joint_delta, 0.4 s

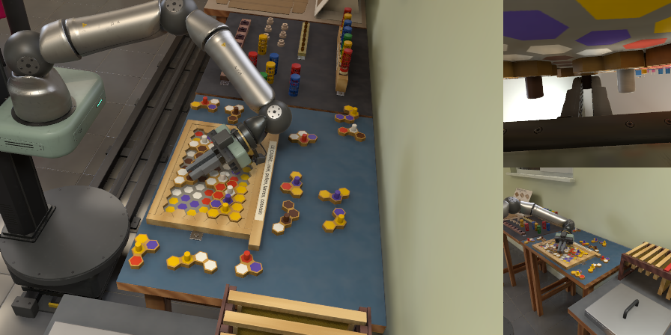R joints -23 72 -60 75 0 90 -65, 501 -209 37, -73 -53 -42, 59 -81 0, 11. Torso joints 348. Base. Camera 700 -995 779, -7 74 -67, 99 14 6

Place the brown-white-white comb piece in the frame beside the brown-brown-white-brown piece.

R500501501500501499501489 B500500500
